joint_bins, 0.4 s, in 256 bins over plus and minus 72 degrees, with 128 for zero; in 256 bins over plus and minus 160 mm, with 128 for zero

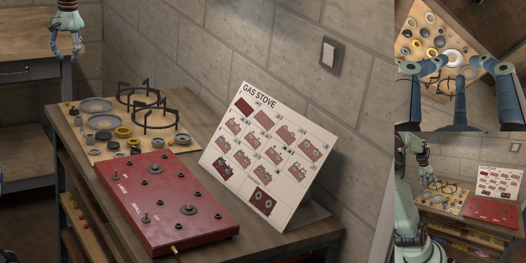R joints -21 -8 113 -4 68 -78, 321 113 296, 0 -2 -100, -18 98 -1, 38, tips 0 -30 147, 22 13 147, -22 13 147. Torso joints 273. Base. Camera -149 -1677 988, 42 79 -46, 90 -44 7

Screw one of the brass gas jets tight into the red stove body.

109 143 112 126 130 141 29 128 134 126 121 123 124 135 123 124 128 128 128 128
